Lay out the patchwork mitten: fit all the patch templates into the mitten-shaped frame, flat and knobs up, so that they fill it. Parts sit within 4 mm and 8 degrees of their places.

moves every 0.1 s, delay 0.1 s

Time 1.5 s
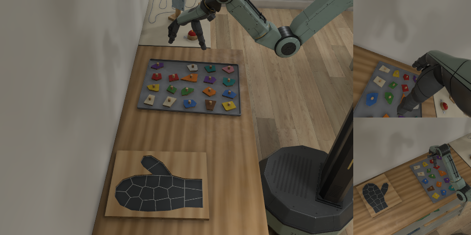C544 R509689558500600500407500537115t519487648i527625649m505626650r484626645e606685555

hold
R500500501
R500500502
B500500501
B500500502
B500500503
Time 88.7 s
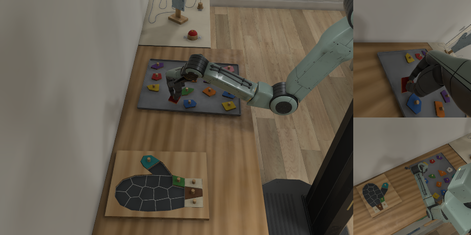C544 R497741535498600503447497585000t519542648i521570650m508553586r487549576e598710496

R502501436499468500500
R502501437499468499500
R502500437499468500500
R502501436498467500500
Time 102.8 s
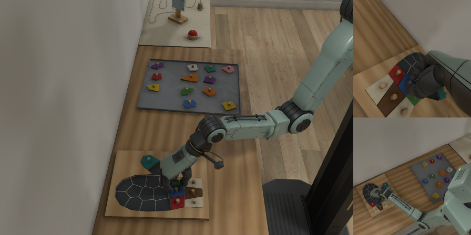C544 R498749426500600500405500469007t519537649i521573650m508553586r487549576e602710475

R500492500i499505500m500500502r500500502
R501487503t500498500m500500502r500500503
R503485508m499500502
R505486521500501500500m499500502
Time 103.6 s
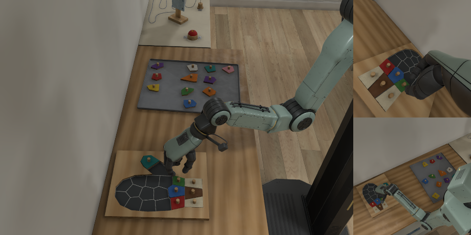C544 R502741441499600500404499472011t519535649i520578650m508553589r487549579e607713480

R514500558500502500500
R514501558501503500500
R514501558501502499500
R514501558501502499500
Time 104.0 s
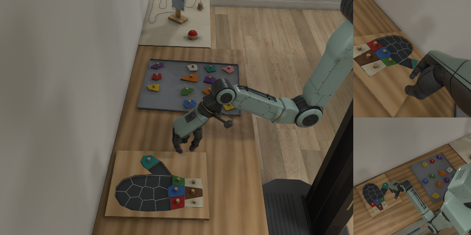C544 R508741466498600499403498475011t519535649i520578650m508553589r487549579e617715488

R513501558501503500500
R513501558
R514500558500502499500
R514500559500503500500
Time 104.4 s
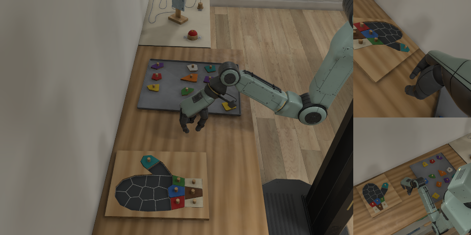C544 R515741492498600499403498478011t519535649i520578650m508553589r487549579e623716492

R513501559501503500500
R513501558
R513500558501502499500
R513500558501503500500
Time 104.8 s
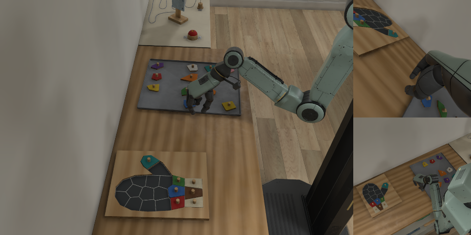C544 R522741517498600499402498481011t519535649i520578650m508553589r487549579e624716495

R514500558
R514500559501502499500
R513500559501503499500
R513500558
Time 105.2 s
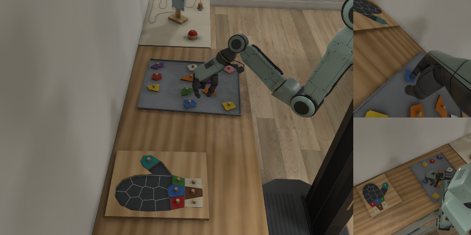C544 R529741543498600499401497484011t519535649i520578650m508553589r487549579e621715502

R513500557501502500500
R513500554501503500500
R512501550
R509502540500501500500
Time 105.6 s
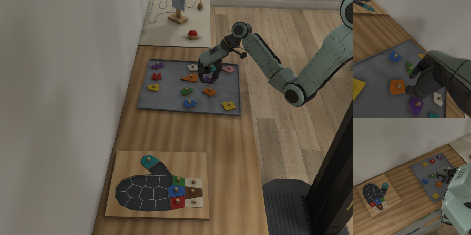C544 R535741568497600499401497488011t519535649i520578650m508553589r487549579e616712514

R507503530500501500500
R505504519501501499500
R503503510
R501502504501501500500
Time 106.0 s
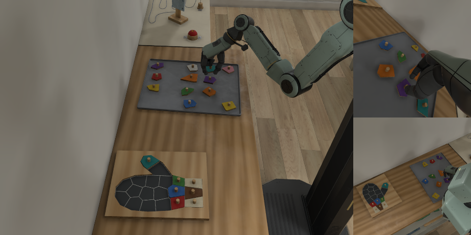C544 R539742582497600499401497489011t519535649i520578650m508553589r487549579e615710522

R500501501
hold
hold
hold
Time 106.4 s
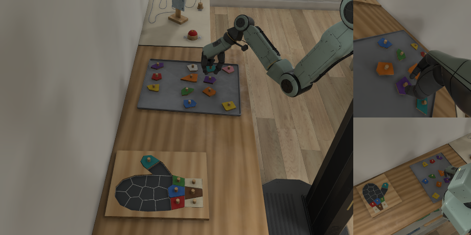C544 R539743584497600500401497490011t519535649i520578650m508553589r487549579e615710522

R498506500t500504500i500496500
R497512500t500506500i501494500
R498514500i501494500
R499513500t500505500i501494500
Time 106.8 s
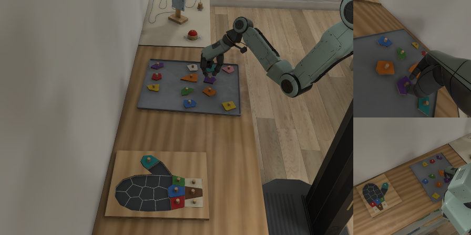C544 R538746584497600500401497490007t519538649i521575650m508553589r487549579e615710522

R500509500t500501500i500498500
R501505499t500503499i500497499m500500499r500500499
R500503499t500503499i500497499m500500498r500500498
R500502500m500500497r500500497
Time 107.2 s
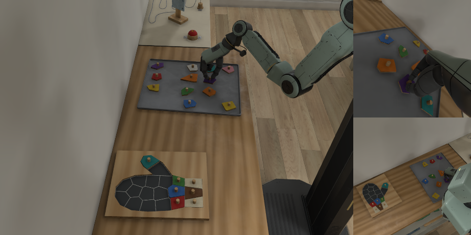C544 R538750584497600500401497490001t519542649i521570650m508553589r487549579e615710521

hold
hold
R500496500m500499499
R500491499
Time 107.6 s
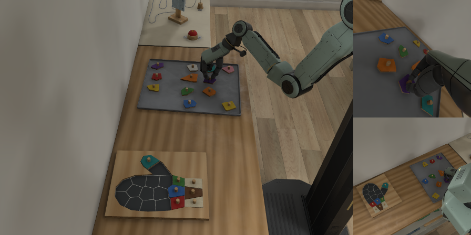C544 R538750584497600500401497490000t519542649i521570650m508553586r487549576e615710521

R499486497
R497483491500502500500
R493483479500506500500
R490487466500509500500
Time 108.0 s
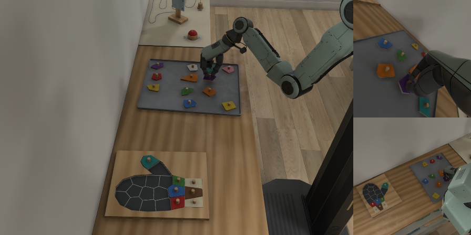C544 R537743581497600500400497493000t519542649i521570650m508552586r487549576e615710520

R486493453500512500500
R483498445500514500500
R482500443500514500500
R483500444500514500500
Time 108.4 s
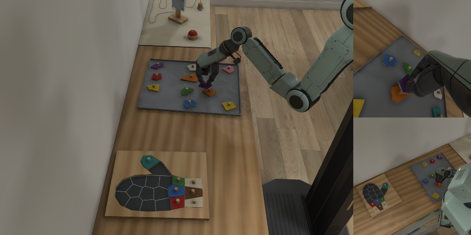C544 R530741559498600501401498512000t519542649i521570650m508552586r487549576e619714507

R484500447500514501500
R484500449500513501500
R485500451499512500500
R486501453499512501500
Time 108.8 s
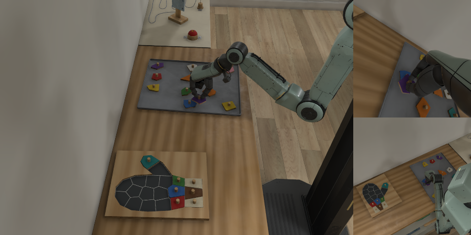C544 R523741536498600502405498533000t519542649i521570650m508552586r487549576e625716495

R485501453499512501500
R485500452499511500500
R485500452499512500500
R484500450499513500500
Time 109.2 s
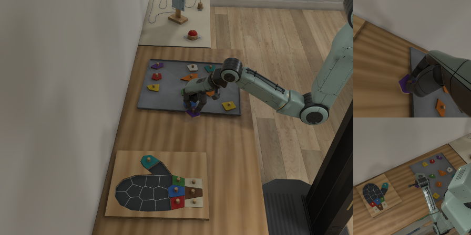C544 R516741515498600502413497549000t519542649i521570650m508552586r487549576e625717492

R484500448499513500500
R484500446500513500500
R482500443500514500500
R481500441499515500500
